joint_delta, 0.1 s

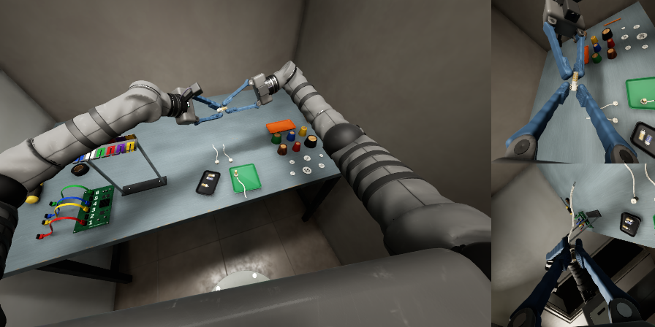R joints 67 15 -39 41 -101 114 -1, 653 -36 253, -22 94 -26, -42 -33 -84, 9. L joints 72 38 -72 102 81 -48 154, 650 3 241, 51 -68 -53, -76 -7 -64, 15. Camera 95 -12 620, 62 -10 -78, -16 -99 0

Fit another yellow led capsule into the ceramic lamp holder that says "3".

R502499498496500503497495 L500499500498499500501512
